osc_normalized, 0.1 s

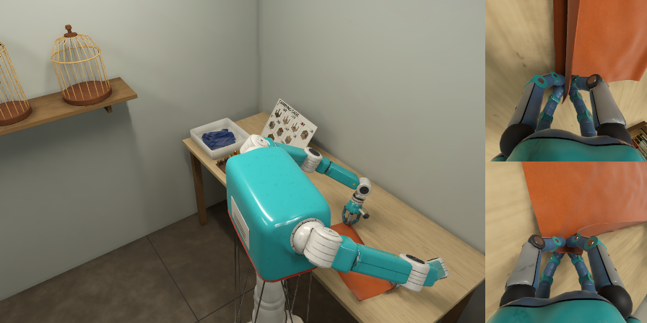R 469 -204 32, -32 50 -80, 79 61 7, 6, tips 0 -10 121, 9 0 122, 0 9 123, -10 0 122. L 484 158 25, -28 -3 -96, -67 -71 22, 7, tips 0 10 122, 11 0 122, 0 -10 122, -7 0 124. Base. Camera -420 -893 1353, 26 76 -59, 94 -34 -2

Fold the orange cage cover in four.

[0.004, -0.001, 0.006, 0.000, 0.000, 0.000, 0.41, 0.000, 0.000, 0.000, 0.008, 0.000, -0.001, 0.000, 0.009, -0.001, 0.000, 0.000, 0.000, 0.005, 0.000, 0.001, 0.000, 0.000, 0.000, 0.42, 0.000, 0.012, -0.002, 0.007, 0.000, -0.001, 0.000, -0.010, -0.001, -0.010, 0.000, -0.011, 0.000, 0.000, 0.000]
